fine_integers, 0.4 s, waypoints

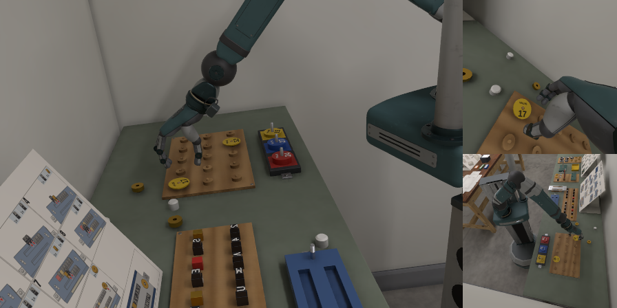R 354 539 67, 0 -1 -100, 50 87 -1, 56, tips 15 11 124, 21 82 126, 4 82 125. Base. Camera -568 743 508, 85 -30 -42, -38 -92 -11
35433,53918,6742,8093,30346,-104,5577,1515,1136,12443,2109,8191,12552,438,8235,12532,0,0,0

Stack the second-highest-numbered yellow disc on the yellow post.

34595,55808,2425,7741,30399,-7,5596,1516,1149,12446,2129,8241,12551,484,8295,12527,0,1,0
